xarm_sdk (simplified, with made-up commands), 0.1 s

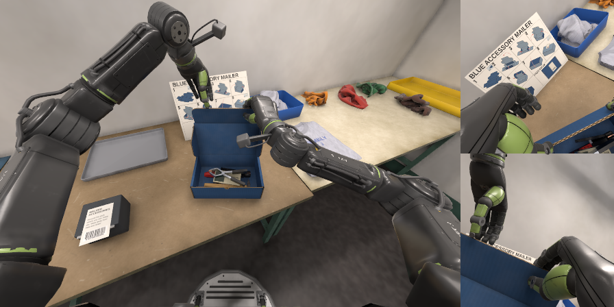R 561 -52 299, 72 34 -60, 64 0 77, 0, tips 16 42 124, 20 57 125, 5 53 126, -12 52 122, -28 56 110. L 594 73 326, -18 -20 -96, -98 0 18, 53, tips 15 -13 124, 21 -81 125, 4 -81 125, -13 -82 121, -27 -84 110. Base. Head 0 46. Camera 102 0 584, 69 0 -72, 0 -100 0
right.set_servo_cartesian([560.6, -52.5, 299.3, 128.0, -12.5, 105.3])
right.set_gripper_position(0)
right.move_thumb(16.1, 42.0, 124.0)
right.move_index(20.3, 57.1, 125.3)
right.move_middle(4.7, 53.5, 125.6)
right.move_ring(-12.3, 51.7, 122.4)
right.move_little(-27.8, 55.8, 109.6)
left.set_servo_cartesian([594.1, 73.3, 325.6, 169.2, -11.6, -88.0])
left.set_gripper_position(473)
left.move_thumb(14.8, -12.6, 124.1)
left.move_index(20.8, -80.9, 125.3)
left.move_middle(4.0, -81.2, 125.1)
left.move_ring(-12.8, -81.8, 121.4)
left.move_little(-27.3, -83.6, 109.5)
base.move(0.0, 0.0, 0.0)
head.move(0.1, 46.1)

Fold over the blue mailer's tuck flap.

right.set_servo_cartesian([555.7, -52.5, 276.3, 119.7, -10.2, 106.4])
right.move_thumb(17.0, 65.3, 113.2)
right.move_index(19.6, 42.8, 119.4)
right.move_middle(4.8, 45.6, 121.4)
right.move_ring(-11.4, 46.3, 120.2)
right.move_little(-27.5, 52.4, 108.8)
left.set_servo_cartesian([605.4, 53.2, 290.6, 168.3, -8.6, -88.4])
left.move_thumb(14.8, -12.5, 124.1)
left.move_middle(4.0, -81.8, 125.0)
left.move_little(-27.3, -83.1, 109.6)
base.move(0.0, 0.2, 0.0)
